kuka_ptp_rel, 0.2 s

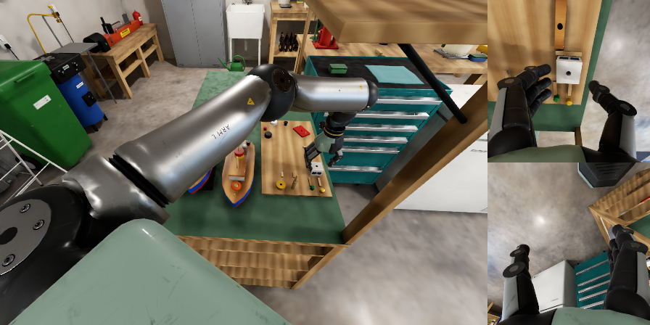R joints 1 130 10 126 -70 38 46, 379 -397 1133, 0 1 -100, 0 100 1, 126, tips 0 -75 145, 23 74 147, 0 74 147, -23 74 147. L joints 99 -5 -128 42 -68 34 -100, 682 59 921, 0 -1 -100, 48 -88 1, 59, tips 0 41 145, 23 -36 147, 0 -36 147, -23 -36 147. Torso joints 741. Base. Head 33 48. Camera 121 40 1466, 56 36 -75, 54 -84 0

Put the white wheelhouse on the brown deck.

L: PTP_REL {A1 0.06, A2 0.40, A3 0.15, A4 0.49, A5 0.08, A6 -0.28, A7 0.06}
L: GRIP(52.8)
L: SET_thumb({thumb_x 0.0, thumb_y -1.6, thumb_z -0.7})
L: SET_index({index_x 0.0, index_y 2.1, index_z -0.4})
L: SET_middle({middle_x 0.0, middle_y 2.0, middle_z -0.5})
L: SET_ring({ring_x 0.0, ring_y 2.1, ring_z -0.5})
